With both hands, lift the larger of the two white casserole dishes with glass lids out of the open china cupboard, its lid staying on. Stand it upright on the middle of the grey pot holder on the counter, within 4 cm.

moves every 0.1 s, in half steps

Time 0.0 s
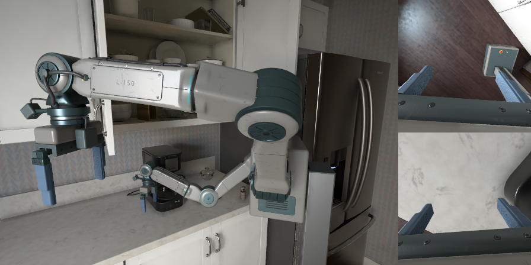C510 R431653539500600500531500595110e515631524 L442544352500600500530500595110e531503340

R504498501 L504496501
R504494501 L504492501
R504486501e497484501 L504484501e495486503
R502478501e497478501 L504478501e495480503
R502478501e497478501 L505480504e496480501
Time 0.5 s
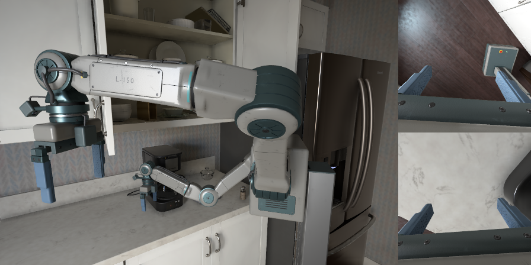C510 R431652539500600500531500595110e515630524 L441542352500600500530500595110e531501340

R504488501 L506488502
hold
L504496501
hold
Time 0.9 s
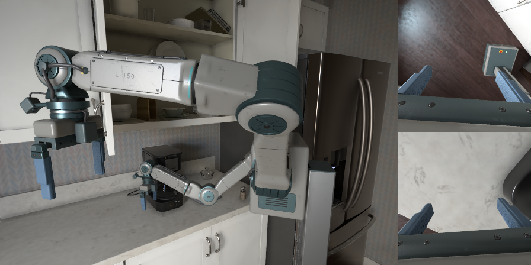C510 R432651539500600500531500595110e515629524 L442541352500600500530500595110e531500340

hold
hold
R487480496501494504470
R470460488502486507500
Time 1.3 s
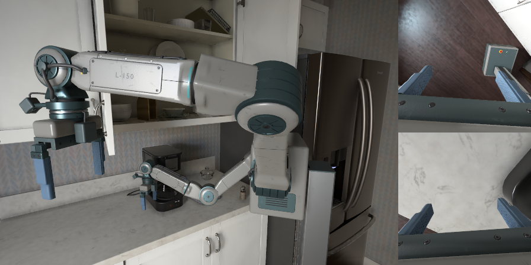C510 R431650539500600500530500595110e514628524 L441541352500600500530500595110e531500340

R445432476502476513500
R430412469503468518500
R423398466501464521500
R427396466501462523500
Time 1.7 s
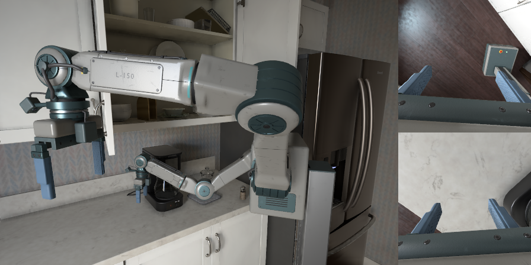C510 R420638534491600501515500599080e508619523 L441541352500600500530500595110e531500340

R438402471500462525500
R451412476499462527500
R462426481496464530500
R475444486493464529500
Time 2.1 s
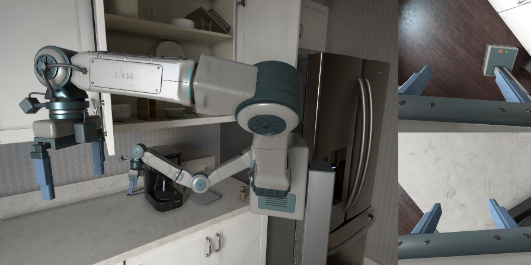C510 R411623529477597497493501600080e504611522 L441541352500600500530500595110e531500340

R494464487490466530500
R514482488488466530500
R545496485484470530500
R575502483481470532500
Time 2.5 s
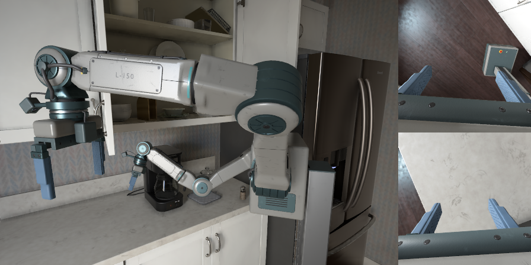C510 R411619527462592485473505596080e507618523 L441541352500600500530500595110e531500340

R604508479478472529500
R625510478476474528500
R637512480475478524500
R643516488477480520500
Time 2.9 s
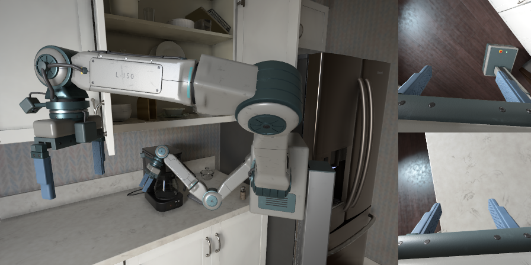C510 R429621523452581468458511590080e521635520 L442541352500600500530500595110e531500340

R640522502480486515500
R637532518484492511500
R630544534491504510500
R622558546495518509500
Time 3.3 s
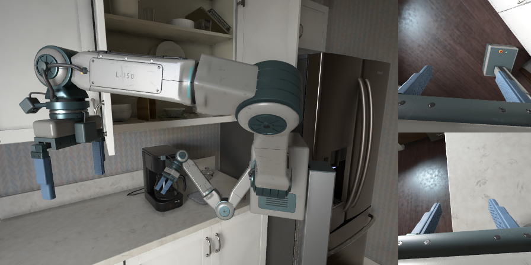C510 R451626525447573458452515586080e538650523 L442541352500600500530500595110e531500340

R611566553501530509500
R601570556504540508500
R593568556506544506500
R589566557508544507500
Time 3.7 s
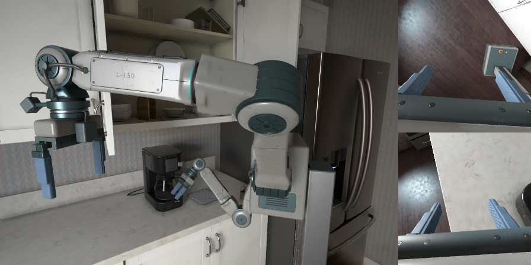C510 R468637533436571470469512594080e562662524 L442541352500600500530500595110e531500340

R589564563509544505500
R592560572510544503500
R591558587511546499500
R591554601511546497500
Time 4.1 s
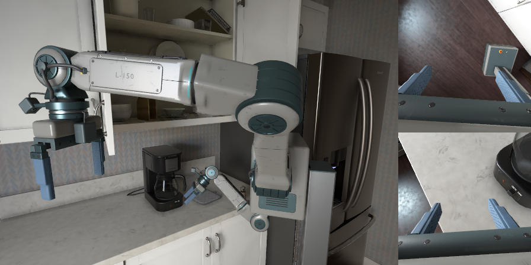C510 R483647544430571491494506600080e586667526 L441541352500600500530500595110e531500341

R585550614510546495500
R578544622509544492500
R571538624507544492500
R566532625505544491500
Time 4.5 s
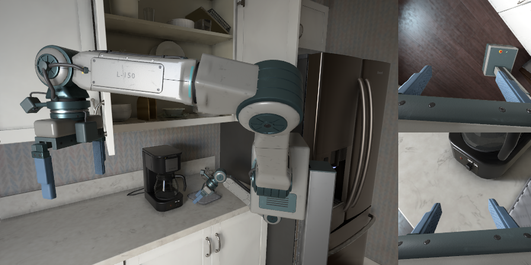C510 R496655563433573513520501598080e607666544 L442541352500600500530500595110e531500341

R563528622501546492500
R559524622498546493500
R556520626497546495500
R550516630496546494500
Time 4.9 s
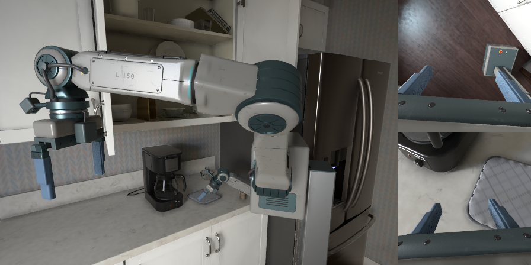C510 R505660584442576529544500590080e619657568 L442541352500600500530500595110e531500340

R543512626496542494500
R536510615496538494500
R526506587497528497500
R519502557497520497500
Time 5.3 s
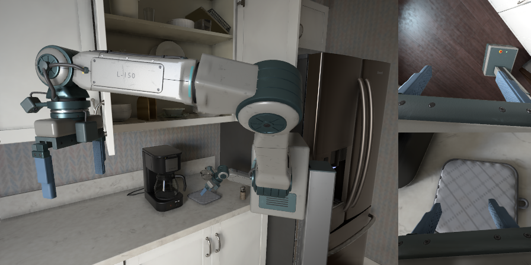C510 R511662603452578539563500578080e625643588 L442541352500600500530500595110e531500340

R512498529
hold
hold
hold
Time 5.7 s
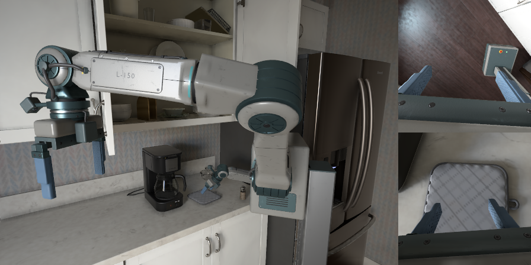C510 R513662606454579540566500575080e626640592 L442541352500600500530500595110e531500340

hold
hold
hold
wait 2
R504496499
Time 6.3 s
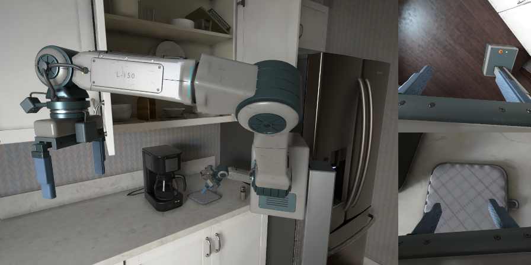C510 R513662606454579540566500575080e625640592 L442541352500600500530500595110e531500341

hold
hold
hold
R502504501
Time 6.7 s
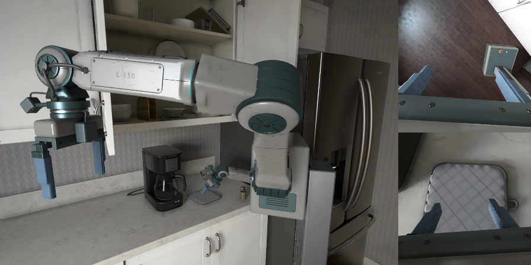C510 R513662606454579540566500575080e626640592 L442541352500600500530500595110e531500340

R502510501
R500520500
R501528498
R501532498
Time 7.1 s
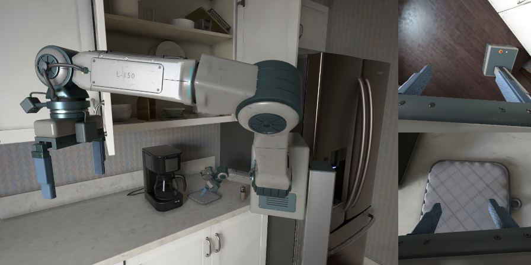C510 R512666606454579540566500575080e626641590 L442541352500600500530500595110e531500340

R501532498
R502526501
R502520501
R502512501
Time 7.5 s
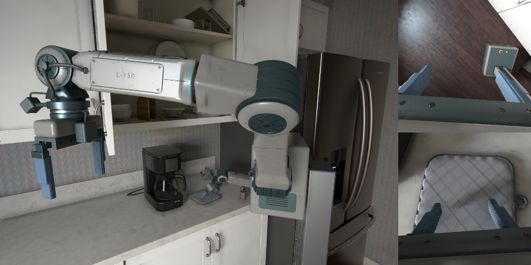C510 R512670606454579540566500575080e626644586 L442541352500600500530500595110e531500340

R502506501
R502502501
hold
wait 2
R503498499500500500470
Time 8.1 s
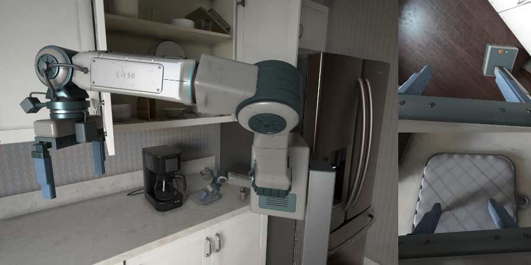C510 R512671606454579540566500575080e626645585 L442541352500600500530500595110e531500340

hold
R502496501
hold
hold
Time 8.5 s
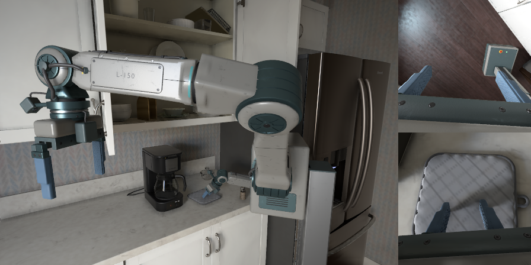C510 R512671606454579540566500575050e626645585 L442541352500600500530500595110e531500340

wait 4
R503502499
R503504499
R502506501
R506504496
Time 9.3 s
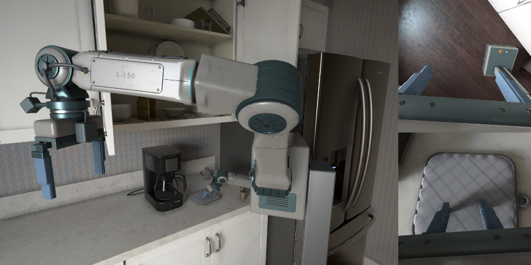C510 R512671606454579541566500575050e626645585 L442541352500600500530500595110e531500340

R513504485
R523504470
R530504455499498502500
R534504442499496502500
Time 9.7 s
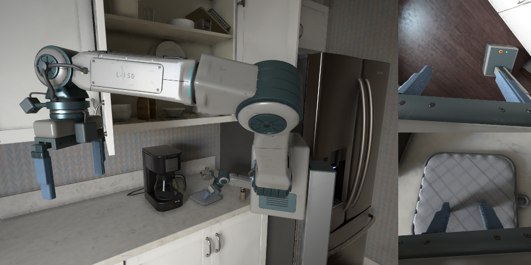C510 R515671602454579541566500575050e629646582 L442541352500600500530500595110e531500340

R536504434499496502500
R537504432499494502500
R536504430499494502500
R532504428499492502500
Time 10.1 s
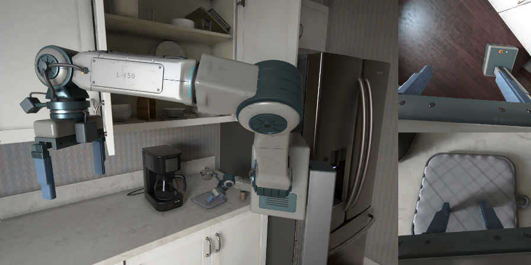C510 R520671591451577541564500577050e635650571 L442541352500600500530500595110e531500341

R528504427499488502500
R524504426499486502500
R519504424499482502500
R513504422499480502500
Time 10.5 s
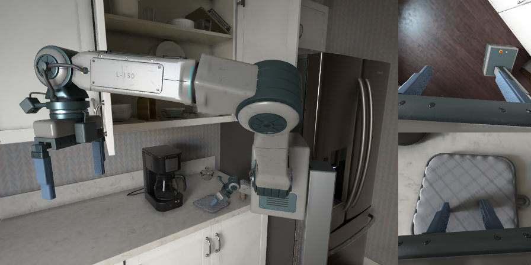C510 R524671579448576538558499582050e640653555 L442541352500600500530500595110e530500341

R506504424499476502500
R497504425499472504500
R488504433499470504500
R480504439499470504500
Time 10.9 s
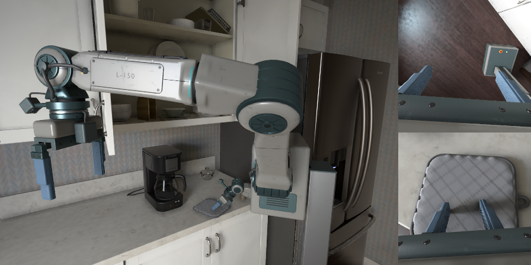C510 R524671567441575530545499589050e642656538 L442541352500600500530500595110e530500341

R474504443499470502500
R467504447497470501500
R462504448497470501500
R457504450497470501500
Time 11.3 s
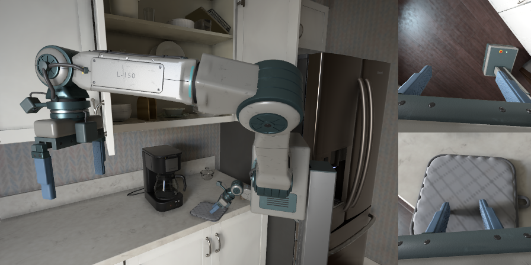C510 R519671558436574521530499595050e638658528 L442541352500600500530500595110e530500341

R452504453497470501500
R447504455498470499500
R442504458498470499500
R438504459498470499500
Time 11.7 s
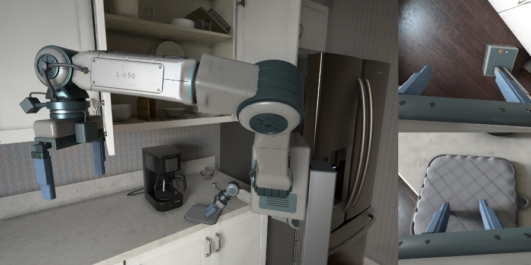C510 R511671550434574510514499599050e628661520 L442541352500600500530500595110e530500341

R437504462498472499500
R443504469498476499500
R456504479498482499500
R473504487
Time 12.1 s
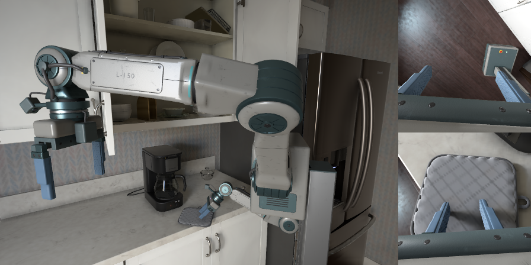C510 R501671544433574501500499600050e617664516 L442541352500600500530500595110e530500341

R489504494498494499500
hold
hold
hold
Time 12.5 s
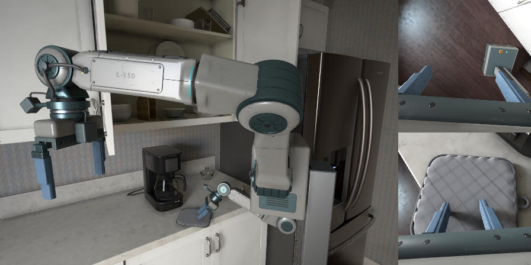C510 R499671544433574499498499600050e615665516 L442541352500600500530500595110e531500341

hold
R495504496497500501500
R488502492498498506500
R475502486497496510500
R468502481498496514500
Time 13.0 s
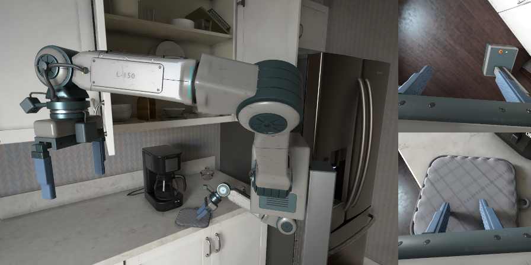C510 R498671543431572498497499600050e614664514 L442541352500600500530500595110e531500341

R463502477496494518500
R464502475498494518500
R465502478498496518500
R469502479497496516500
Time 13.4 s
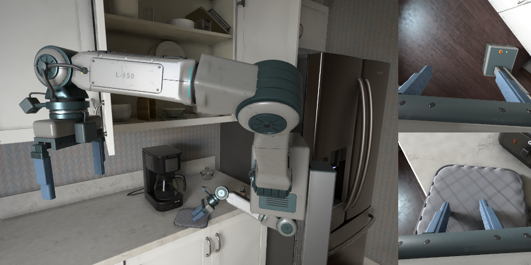C510 R491671539424565496494499600050e613664509 L442541352500600500530500595110e531500341

R476502484
R484502491498498508500
R491502495499498504500
hold
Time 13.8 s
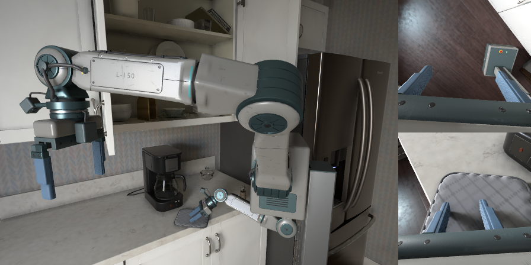C510 R488671536420560494493500600050e611663506 L442541352500600500530500595110e531500341

hold
hold
R504498501
R506494502499500497500
R511488506500500494500
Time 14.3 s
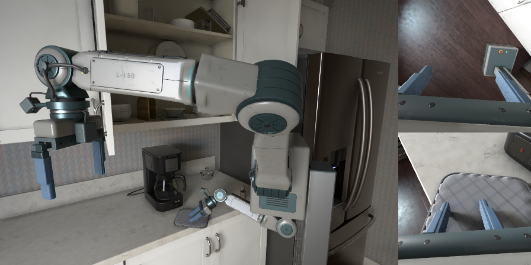C510 R488671536421560494492500600050e611664506 L442541352500600500530500595110e531500341

R519484513500500487500
R533484521501500477500
R546492528502500469500
R545500530502500469500
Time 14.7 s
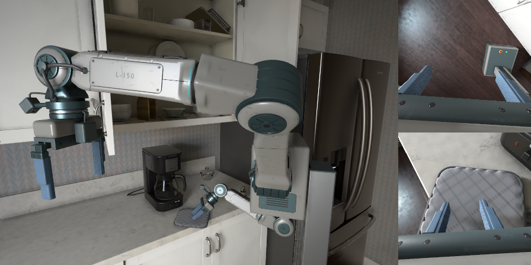C510 R493669539429570494492500600050e609665510 L442541352500600500530500595110e531500341

R538508525502500475500
R524512516501500484500
R514514509
R508512502
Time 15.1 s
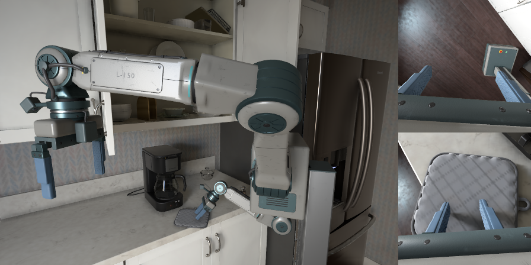C510 R496671542436577495492500600050e609666516 L442541352500600500530500595110e531500341

R504508499
R501506498
R497506497
R488506492
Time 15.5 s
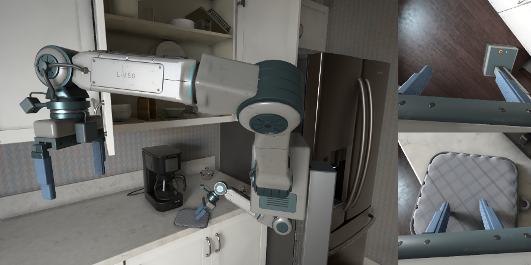C510 R496671542436576496492499600050e609665515 L442541352500600500530500595110e531500341

R480504485
R473506481
R470506477
R471506478
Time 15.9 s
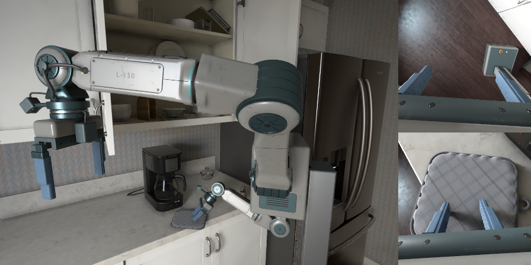C510 R492671539436576496492499600050e604665509 L442541352500600500530500595110e530500341

R475504481
R482504486
R488506492
hold
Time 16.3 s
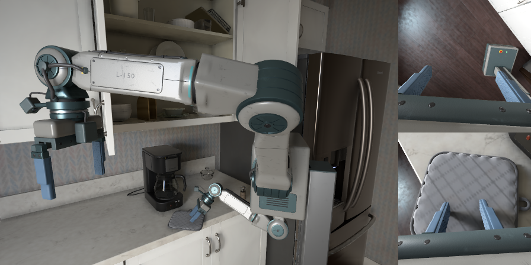C510 R489671536436576496492499600050e600664504 L442541352500600500530500595110e531500341

hold
hold
hold
R504488501496498507500 L516504508506496502500
R507468504493496515500 L533510515513492504500
